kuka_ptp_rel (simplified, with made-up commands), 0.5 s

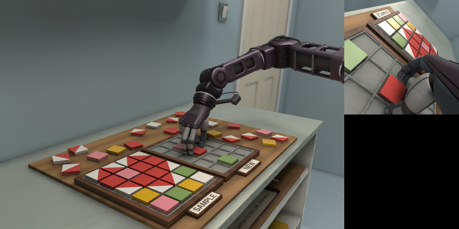R joints 98 40 -111 99 112 -39 -30, 492 -45 38, 0 1 -100, 22 97 0, 51, tips 12 7 105, 20 71 105, 6 71 106, -8 34 51, -18 34 46. Torso joints 571. Base. Camera 238 734 360, 37 -89 -27, -92 -40 4

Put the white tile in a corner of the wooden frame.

PTP_REL {A1 1.32, A2 4.67, A3 2.83, A4 -0.12, A5 2.87, A6 -5.16, A7 -3.77}
GRIP(50.4)
SET_thumb({thumb_x 0.0, thumb_y 1.1, thumb_z 0.0})
SET_middle({middle_x -1.0, middle_y -0.4, middle_z 0.0})
SET_ring({ring_x 0.1, ring_y 1.0, ring_z 1.0})
SET_little({little_x 0.9, little_y 0.3, little_z -0.1})
